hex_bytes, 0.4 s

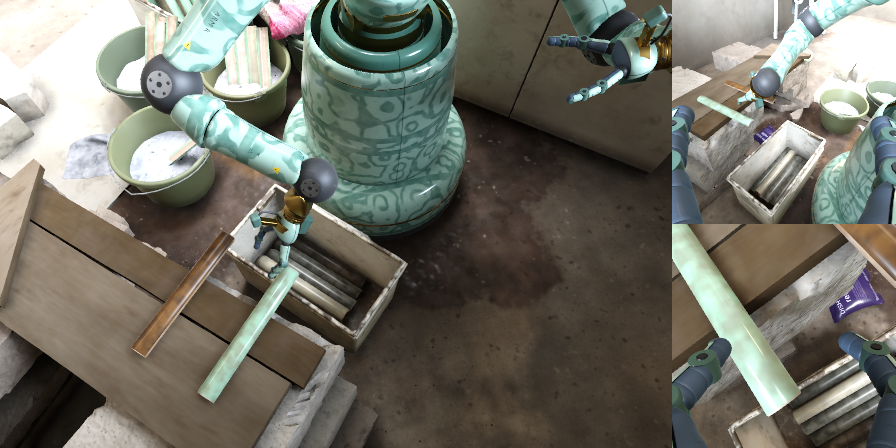R -140 729 333, -53 75 -39, -46 14 88, 53, tips 0 -32 96, 0 32 97. L 262 432 444, -98 18 -2, -1 4 100, 83, tips 0 50 96, 0 -49 97. Camera 1136, -3 88 48, 100 3 0

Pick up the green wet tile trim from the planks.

7A473F8419CD8A54FD5AD800800800800800800800800800800800800000800800800800800800
